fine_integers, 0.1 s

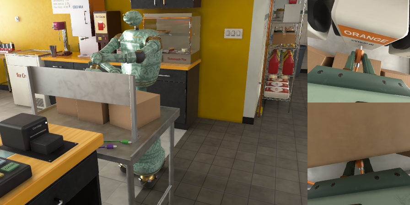R 383 134 68, 24 13 -96, 41 -91 -2, 23. L 674 275 265, 51 22 -83, 39 -92 0, 23. Base. Camera 1542 1885 750, -63 -70 -33, -74 67 -2
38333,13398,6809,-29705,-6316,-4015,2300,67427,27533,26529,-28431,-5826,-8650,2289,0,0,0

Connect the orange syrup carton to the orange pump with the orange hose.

39079,13760,6871,-29671,-6328,-4035,27,68276,27894,26580,-28416,-5822,-8710,0,-24,-10,0
